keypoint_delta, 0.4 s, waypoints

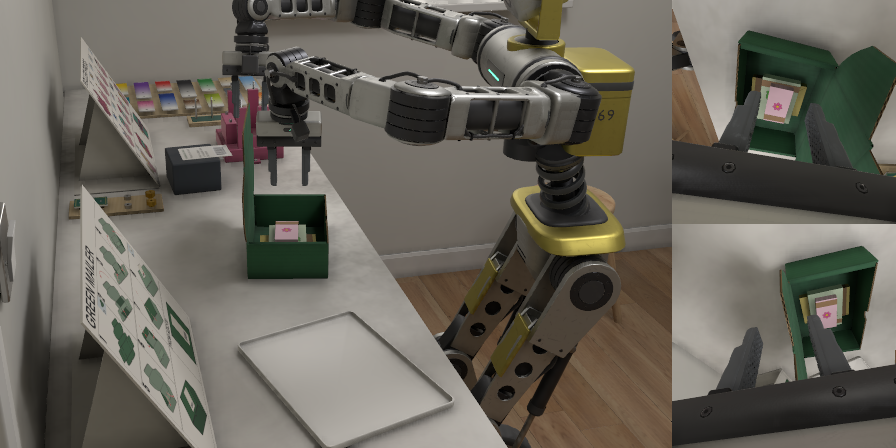R -167 553 1722, -1 96 -27, 100 3 4, 44. L -76 590 1463, -1 99 13, -100 -1 -4, 44. Base. Camera 792, 1 42 91, 100 -1 0

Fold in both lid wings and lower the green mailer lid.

R500500500 L448467441498495523498495524 B500500500
